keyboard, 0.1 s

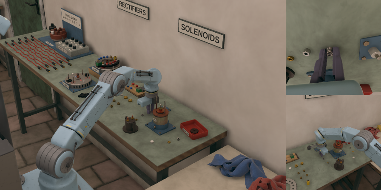R 34 1064 1770, 0 100 -1, 79 0 61, 13. Camera 1080, 0 48 88, 100 1 0

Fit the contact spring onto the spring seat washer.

> r10 s1 x5
